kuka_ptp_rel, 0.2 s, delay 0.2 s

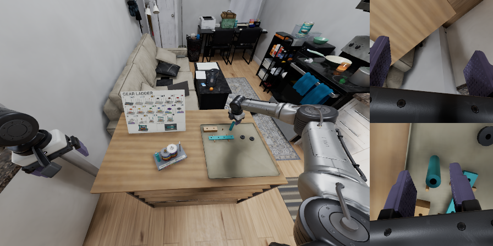R joints 63 77 -88 75 75 -69 -73, 428 -677 112, -6 -25 -97, -97 23 0, 44. L joints 96 29 -86 85 95 -97 56, 585 137 376, 0 0 -100, 0 100 0, 94. Torso joints 466. Base. Head -40 50. Camera 219 -50 751, 49 -41 -77, -64 -77 0

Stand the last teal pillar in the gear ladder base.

R: PTP_REL {A1 1.16, A2 -0.72, A3 -2.68, A4 -1.09, A5 0.93, A6 1.38, A7 -0.31}
R: GRIP(26.7)
L: PTP_REL {A1 0.09, A2 0.00, A3 0.03, A4 -0.06, A5 0.05, A6 -0.09, A7 -0.05}
SET_torso({t1 -0.9})
